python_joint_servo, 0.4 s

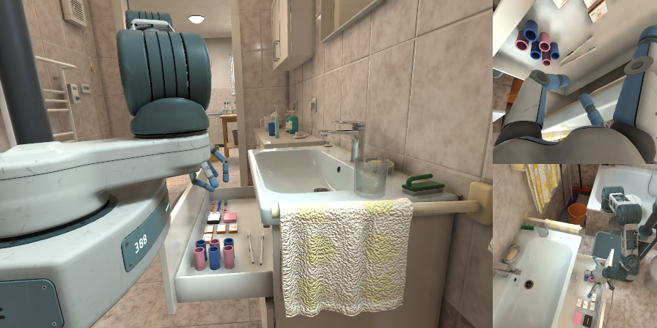R joints -33 -77 57 80 41 51 72, 219 506 754, 48 -9 -87, 87 15 46, 34, tips 0 -26 158, 124 0 139, 0 27 157, -124 0 138. Torso joints 532. Camera 300 -293 995, 2 97 -22, 100 -3 -5
arm.servo_j([-0.577, -1.340, 1.003, 1.393, 0.724, 0.883, 1.251])
arm.gripper.move(0.034)
arm.move_thumb(0.000, -0.026, 0.158)
arm.move_index(0.124, 0.000, 0.139)
arm.move_middle(0.000, 0.027, 0.157)
arm.move_ring(-0.124, 0.000, 0.138)
torso.move(0.532)

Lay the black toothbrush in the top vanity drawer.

arm.servo_j([-0.789, -1.282, 0.879, 1.460, 1.072, 0.974, 1.033])
arm.move_thumb(0.000, -0.027, 0.158)
arm.move_index(0.123, 0.000, 0.139)
arm.move_middle(0.000, 0.026, 0.157)
